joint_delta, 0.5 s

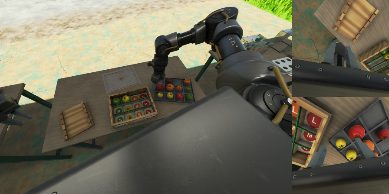R joints 92 43 -115 108 -67 -6 -58, 476 -315 137, 0 0 -100, 52 -86 0, 76. L joints 123 51 -124 117 -74 15 -5, 461 370 307, 0 0 -100, 40 -92 0, 26. Torso joints 851. Base. Head -28 59. Camera 110 -32 711, 45 -23 -86, -46 -89 0

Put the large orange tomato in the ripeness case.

R519642462467523516334500 L501500500499499502499500 T499 B500500500
